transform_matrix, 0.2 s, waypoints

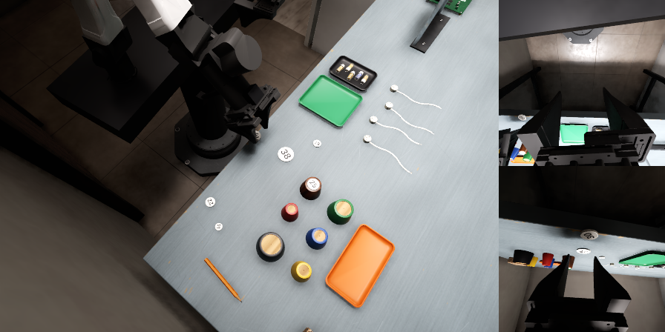R 436 -270 45, 71 -3 -71, 4 100 0, 44. L 265 -10 107, 3 -2 -100, 2 100 -2, 75. Camera 605 -557 611, -23 33 -92, 86 52 -3
right matrix: -0.706 0.043 0.707 0.436 0.027 0.999 -0.034 -0.270 -0.707 -0.005 -0.707 0.045; gripper: 0.044
left matrix: -0.999 0.016 0.034 0.265 0.015 1.000 -0.020 -0.010 -0.034 -0.020 -0.999 0.107; gripper: 0.075

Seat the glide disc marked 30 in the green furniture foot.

right matrix: -0.722 0.038 0.691 0.420 0.024 0.999 -0.030 -0.266 -0.691 -0.005 -0.723 0.031
